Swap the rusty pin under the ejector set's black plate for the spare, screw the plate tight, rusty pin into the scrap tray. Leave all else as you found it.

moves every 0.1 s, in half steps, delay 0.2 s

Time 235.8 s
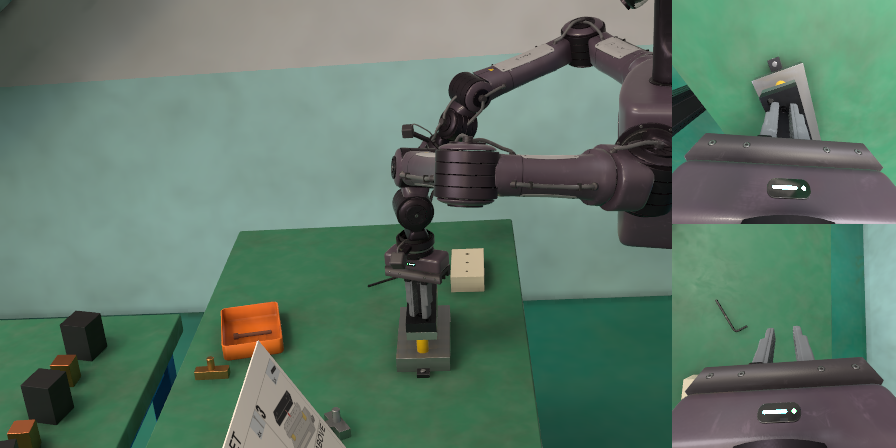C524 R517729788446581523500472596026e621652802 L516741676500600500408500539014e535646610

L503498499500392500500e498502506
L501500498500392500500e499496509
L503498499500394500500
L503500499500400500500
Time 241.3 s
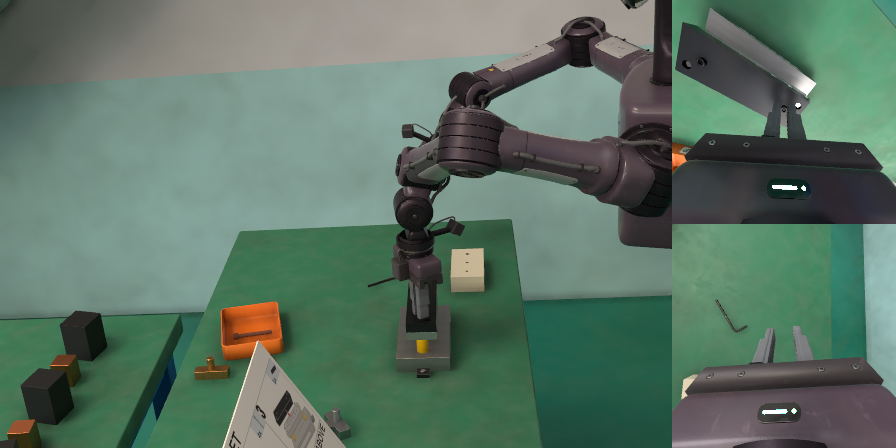C524 R517729788446581523500472596026e620652802 L516741676500600500538500407015e538635614

L503498499
L503492499
L501482498
L503478499
L504478500501498503500
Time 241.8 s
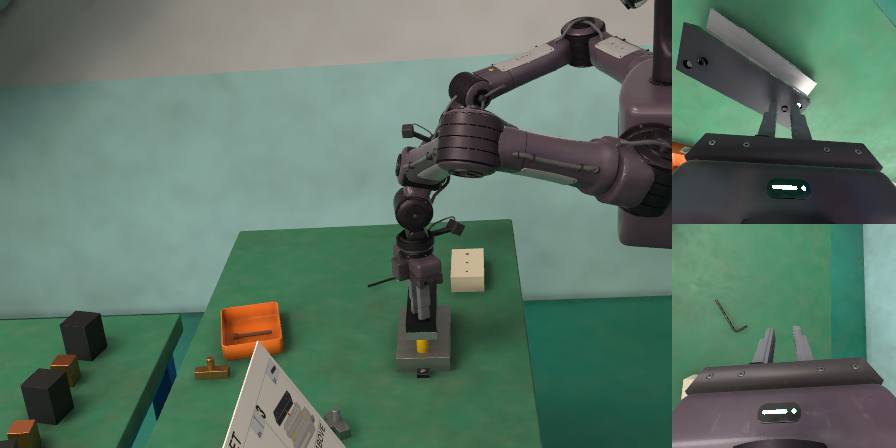C524 R517729789446581523500472596026e621652802 L516741677500600500538500408018e538635614

L508480505503492507500
L514482511505486510500
L516484515508482517500
L520488518509478520500
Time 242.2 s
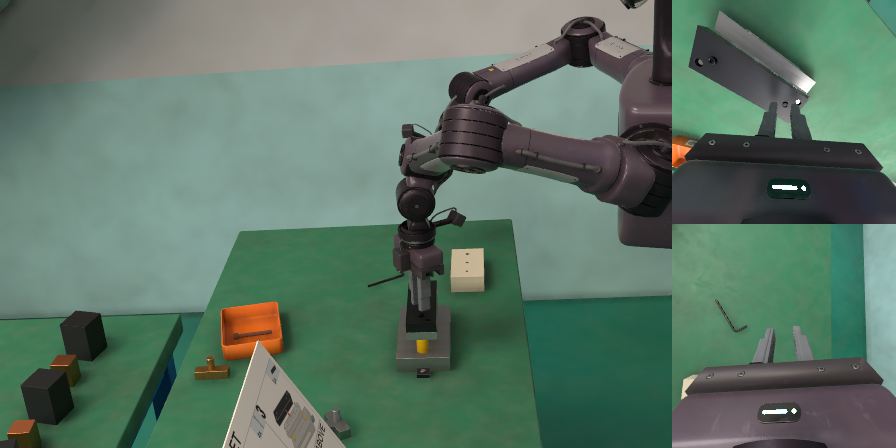C524 R517729789446581523500472596026e621652802 L517736677498600501541502409018e539633612

L521488519510478521500
L520488518510478521500
L520488518510478521500
L521488519510478521500
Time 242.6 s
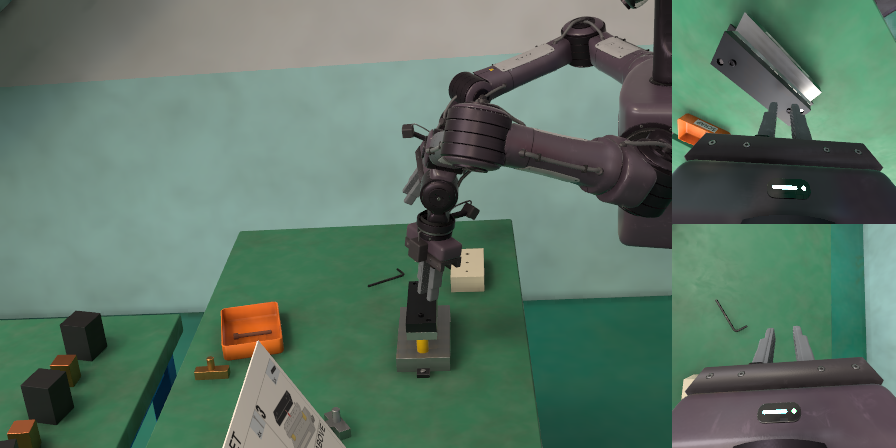C524 R517729788446581523500472596026e620652802 L521734681483598506553514417018e540632611

L521488519510478521500
L521488519509476520500
L521490516508478517500
L516490513507484514500
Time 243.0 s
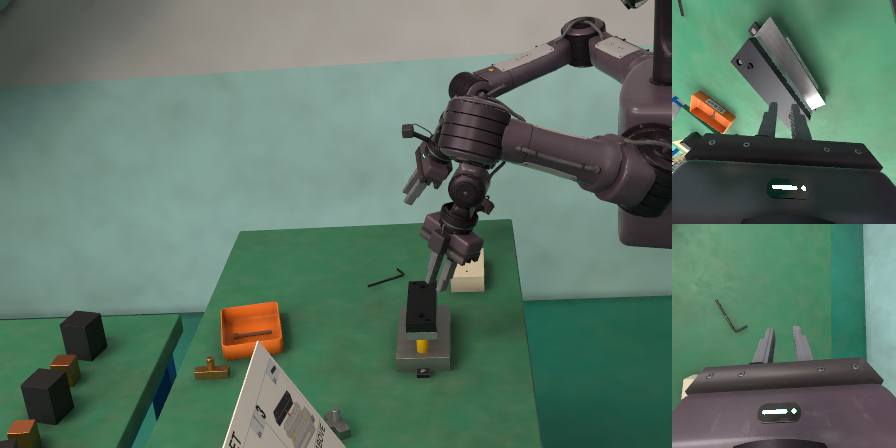C524 R517729788446581523500472596026e620652802 L525731686466593509563530429018e539631615

L510494507516468508500
L504498500534434498500
L502500497545412493500
L500498496549406491500e494514498
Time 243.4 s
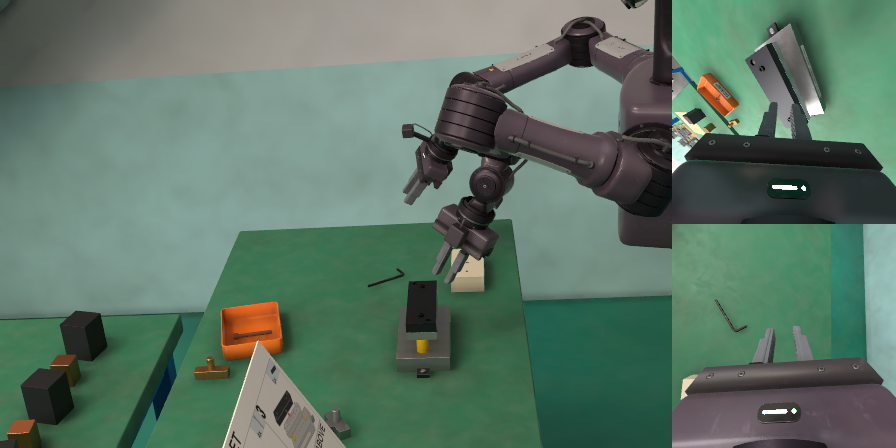C524 R517729789446581523500472596026e620652802 L528729689454589509572543445018e539629623

L501498498550406489500e503494502
L501498498549406491500
L503498499549406491500e496510500
L504500498549406491500e502494504
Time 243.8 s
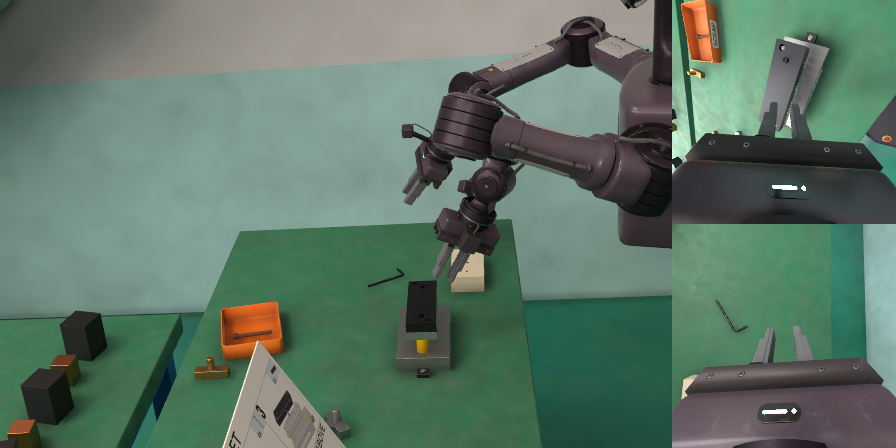C524 R517729788446581523500472596026e620652802 L528729689454588509588543521018e538631623

L502500497549406491500
L501498498549406491500e495512497
L501498498538428493500
L502500497518466498500
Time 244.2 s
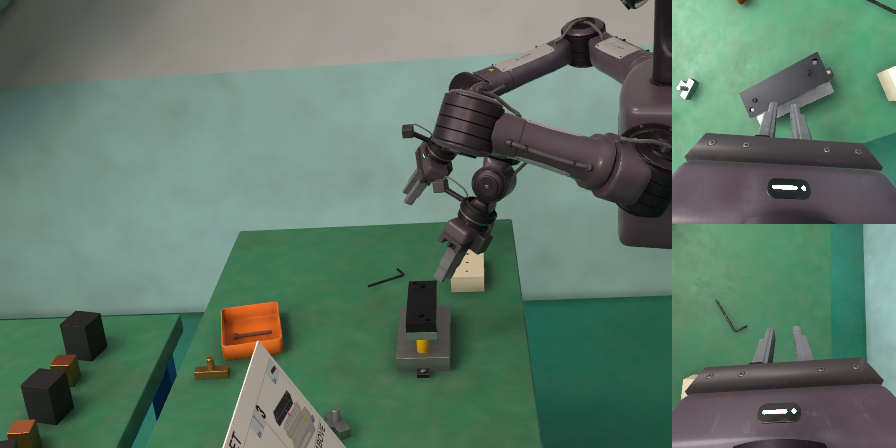C524 R517729789446581523500472596026e620653802 L528729689454588508548517586018e538632623

hold
hold
R495514475493488496495 L501498498
R487528451487476491500
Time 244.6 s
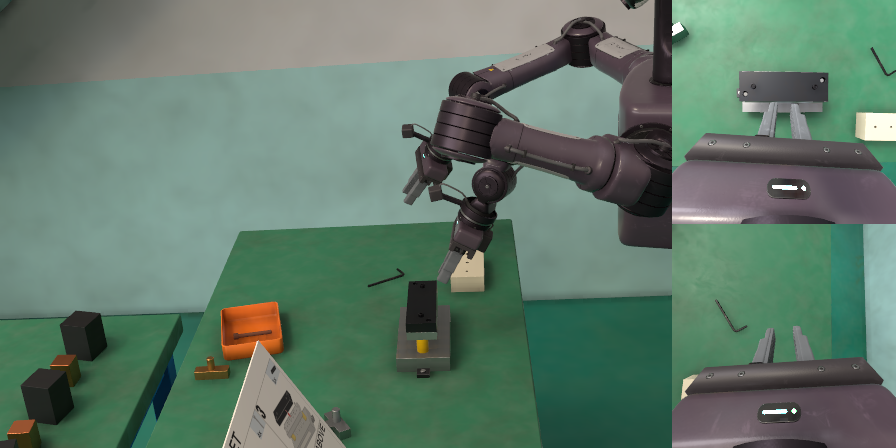C524 R517729789446581523500472596026e620652802 L528729689454588508517500598018e537633623

R484532444485472490500
R484532444483470489500
R485532442483470489500
R487532444485472490500
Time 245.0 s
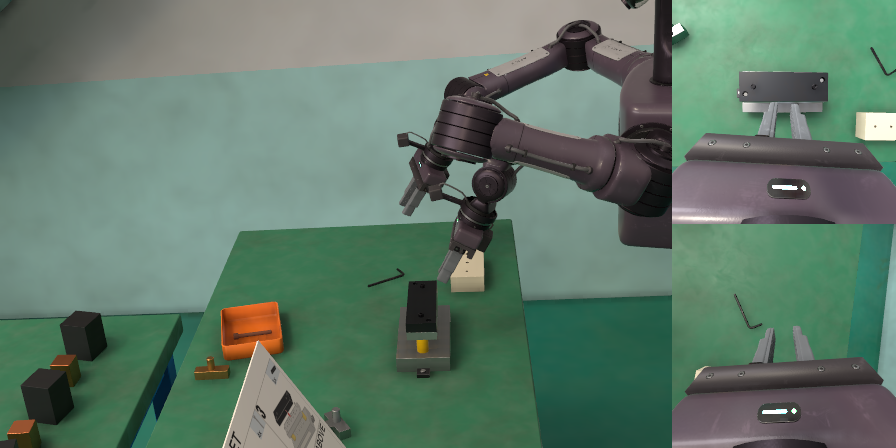C524 R514734780449585509484481597026e617654801 L528729689454588508518500598018e537633623

R487530444485472490500
R488526449485474490500
R494516470490484493500
R500504488
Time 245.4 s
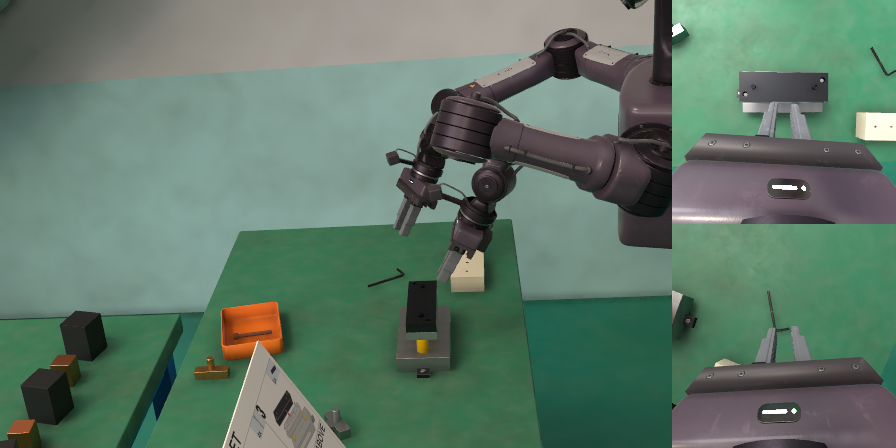C524 R511742768457589487462495592021e610657798 L528729689454588508518500598018e537633623

hold
hold
hold
R500498500
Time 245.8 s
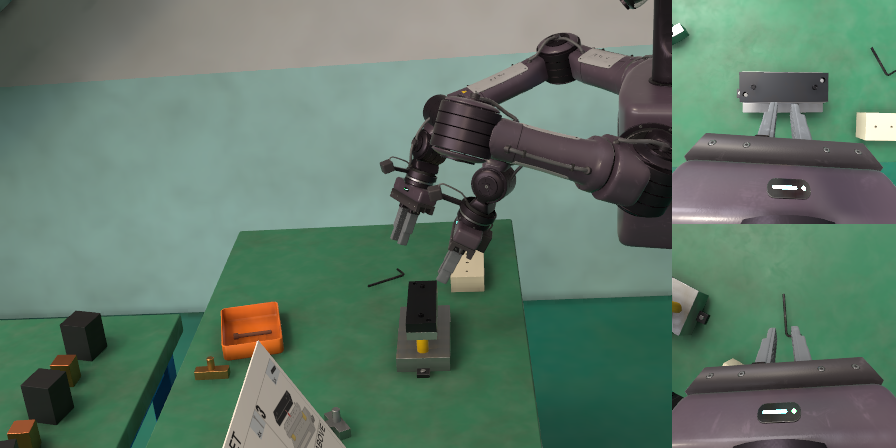C524 R510744764461590480455500589021e607659796 L528729689454588508518500598018e537633623

R497514498
R492540495
R488556492
R488554492
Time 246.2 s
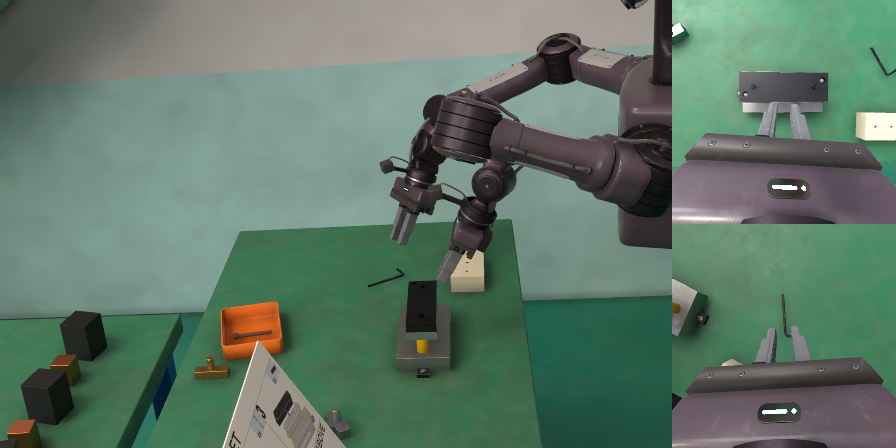C524 R509745764460590480455500589021e606659796 L528729689454588508518500598018e537633623

R492546495
R493536496
R496528495
R498522496
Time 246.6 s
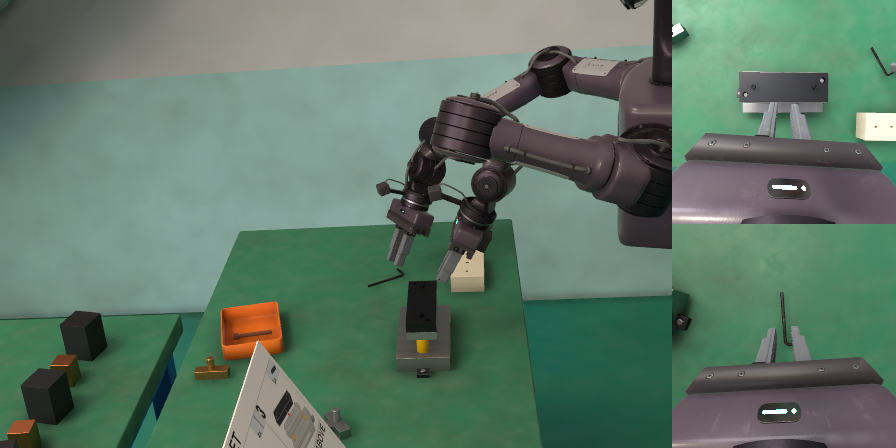C524 R507757763461590480455500589021e602665793 L528729689454588508518500598018e537633623

R498518496
R498516496
R499510497
R501504498
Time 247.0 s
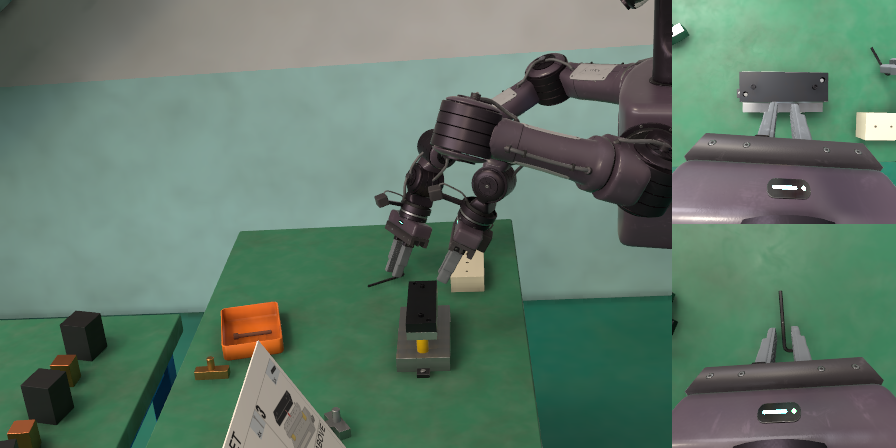C524 R505763762461590480455500589021e600668791 L528729689454588508518500598018e537633623

hold
R503500499501502498500
hold
hold
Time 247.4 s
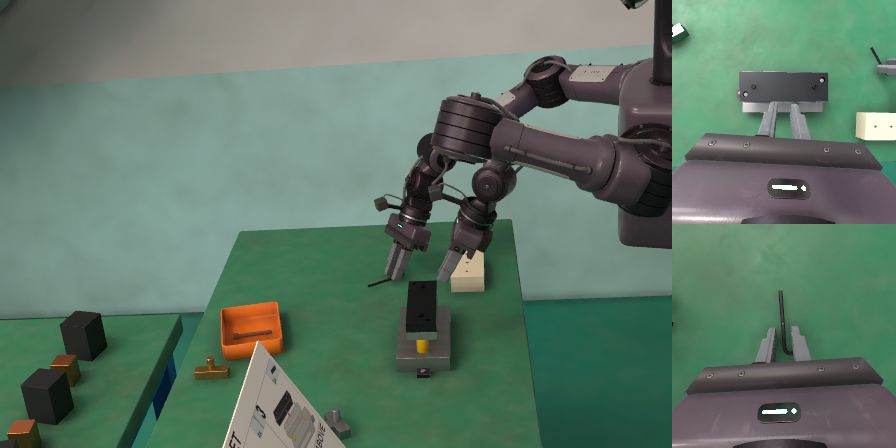C524 R505764762460590480455500589021e599669790 L528729689454588508518500598018e537633623

R501500498500500500479
hold
hold
hold
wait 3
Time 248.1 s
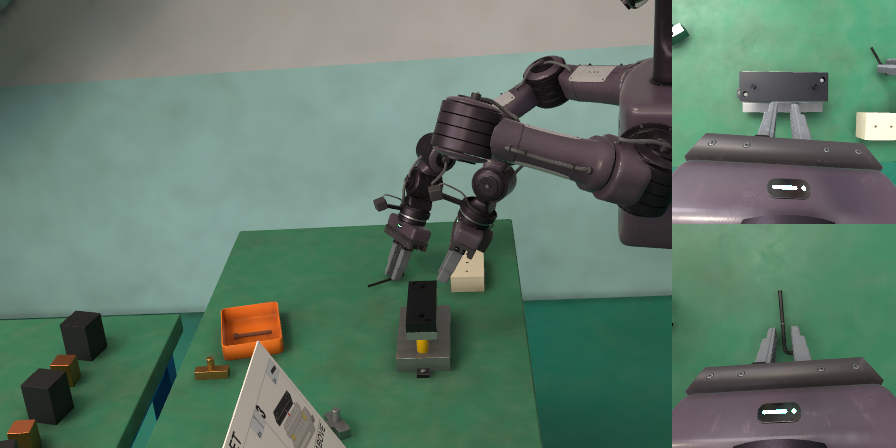C524 R505765762461590481456500590021e599669790 L528729689454588508518500598018e537633623

hold
hold
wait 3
R504488498 L503500499521460497500e506482509
R504476498 L503500499543420492500
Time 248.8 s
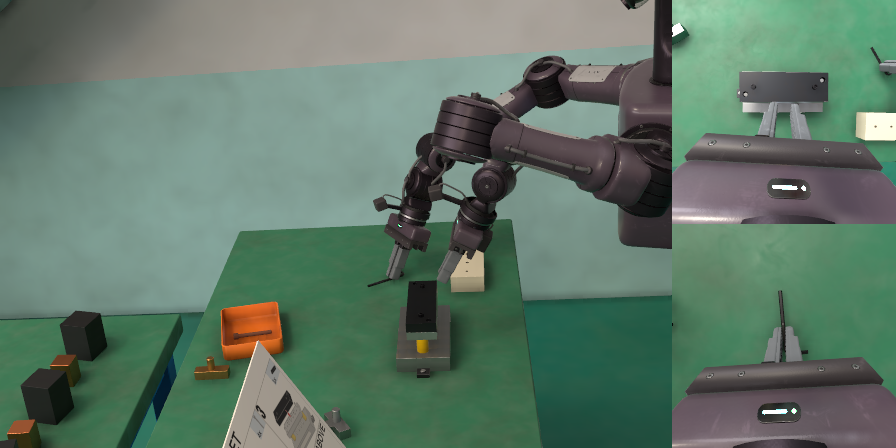C524 R505765762461590481456500590005e599669790 L528729689454588508518500598018e537633623

R500460500 L503498499549408491500e498504499
R500446500 L502498497549406491500e502494504
R502426497 L502498497549404491500
R502410497 L503498499550404489500e497506498
